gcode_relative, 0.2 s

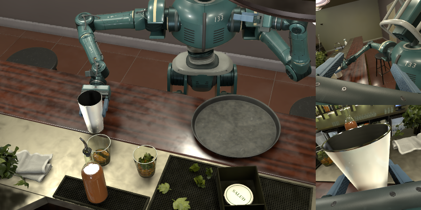R 559 -430 95, 97 -2 -26, -2 -100 0, 80. L 329 131 392, -34 -94 -7, -83 34 -44, 110. Camera 1754 -30 1260, -73 -9 -68, -8 100 -4

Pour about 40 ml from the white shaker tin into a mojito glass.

T1 G91 G1 X1.4 Y-0.4 Z6.9 A0.0 B0.0 C0.0 S69.8
